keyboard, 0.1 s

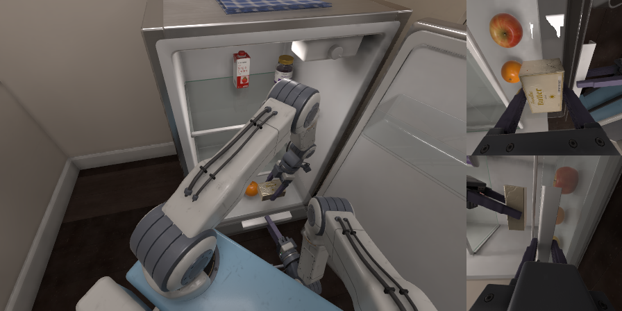R 135 774 354, -39 11 91, 4 99 -10, 26. L 149 712 457, -33 94 -9, 24 0 -97, 62. Camera 961, 0 74 67, 100 0 0

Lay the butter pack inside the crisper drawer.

R> x14 L> f11 x10
